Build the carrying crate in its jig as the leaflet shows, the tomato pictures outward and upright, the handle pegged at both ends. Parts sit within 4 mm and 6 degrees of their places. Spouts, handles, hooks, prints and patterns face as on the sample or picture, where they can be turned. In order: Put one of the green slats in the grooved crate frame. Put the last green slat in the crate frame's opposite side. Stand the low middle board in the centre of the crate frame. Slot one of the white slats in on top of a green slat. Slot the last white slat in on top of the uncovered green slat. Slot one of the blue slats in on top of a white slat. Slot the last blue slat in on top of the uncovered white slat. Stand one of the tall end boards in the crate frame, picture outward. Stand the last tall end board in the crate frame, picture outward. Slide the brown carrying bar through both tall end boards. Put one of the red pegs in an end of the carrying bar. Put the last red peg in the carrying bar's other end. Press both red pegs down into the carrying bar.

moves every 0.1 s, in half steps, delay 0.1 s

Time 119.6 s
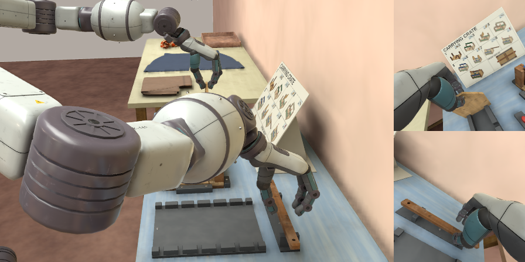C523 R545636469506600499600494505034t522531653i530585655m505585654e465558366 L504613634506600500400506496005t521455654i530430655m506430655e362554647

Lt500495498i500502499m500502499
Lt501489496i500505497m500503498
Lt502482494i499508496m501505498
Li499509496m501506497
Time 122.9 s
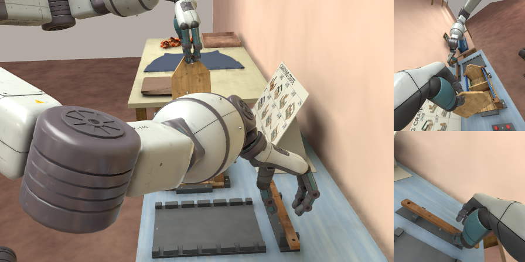C523 R545636469506600499600494505034t522531653i530585655m505585654e465558366 L490578589506600495473506596001t521453653i529431654m506432654e379550643

L490494465500530500500
L492510476502520501500
L496520488502510501500
L498518496499504502500
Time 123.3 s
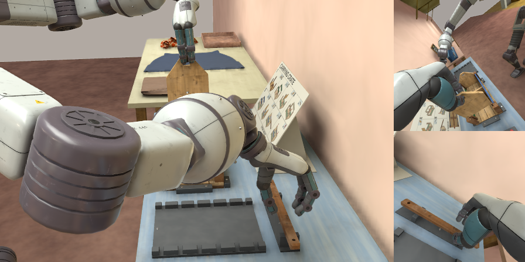C523 R545636469506600499600494505034t522531653i530585655m505585654e465558366 L488578582505600495495506600001t521453653i529431654m506432654e385550640

hold
L500500500500500500500
hold
hold
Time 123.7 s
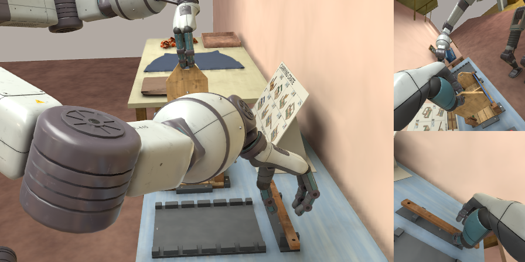C523 R545636469506600499600494505034t522531653i530585655m505585654e465558366 L488580581505600494496506600001t521453653i529431654m506432654e385551640

Lt502485495i500510496m500505498
hold
hold
hold
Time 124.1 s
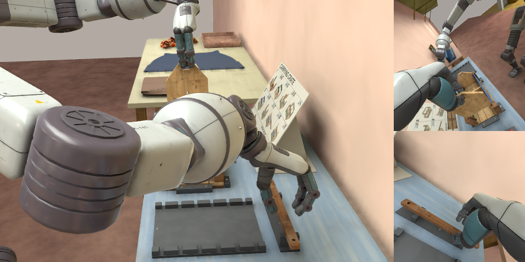C523 R545636469506600499600494505034t522531653i530585655m505585654e465558366 L488580581505600494496506600001t522453653i530432654m506432654e385551640

Li500508497
hold
hold
hold
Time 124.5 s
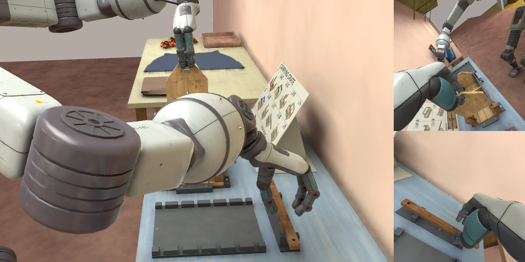C523 R545636469506600499600494505034t522531653i530585655m505585654e465558366 L488580581505600494496506600001t522453653i530431654m506432654e385551640

hold
hold
hold
hold
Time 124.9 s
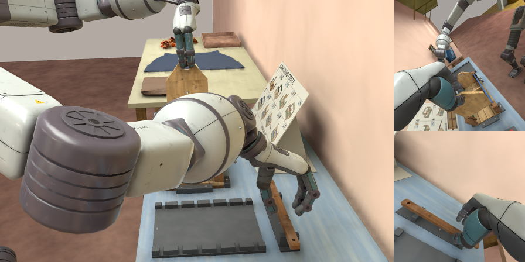C523 R545636469506600499600494505034t522531653i530585655m505585654e465558366 L488580581505600494496506600002t522453653i530431654m506432654e385551640

L498502499501502496500
L497504501500506493500
L497504501
L499504502
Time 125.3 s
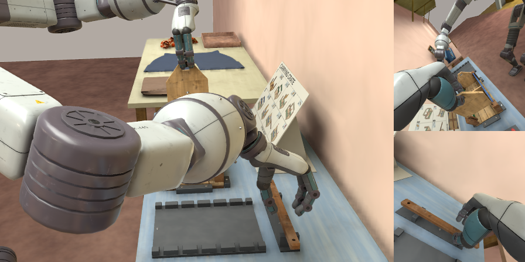C523 R545636469506600499600494505034t522531653i530585655m505585654e465558366 L488580581508600494499506600002t522453653i530431654m506431654e384551640

hold
L500502500
hold
hold
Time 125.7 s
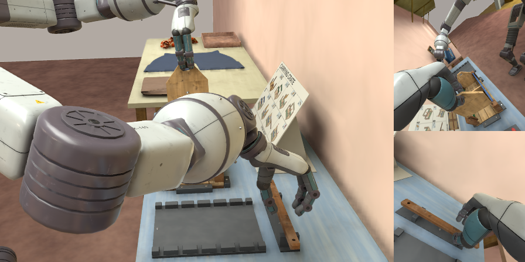C523 R545636469506600499600494505034t522531653i530585655m505585654e465558366 L488581581508600494499506600002t522453653i530431654m506431654e384552640

hold
hold
hold
hold
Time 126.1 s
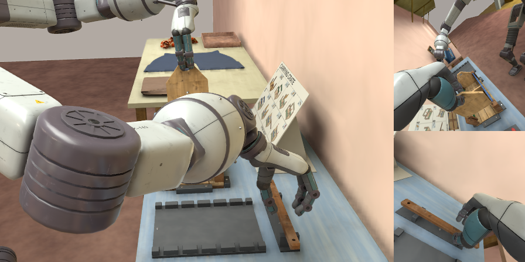C523 R545636469506600499600494505034t522531653i530585655m505585654e465558366 L488581581508600494499506600002t522453653i530431654m506431654e383552640

hold
L503506499
L506514499
L504516501
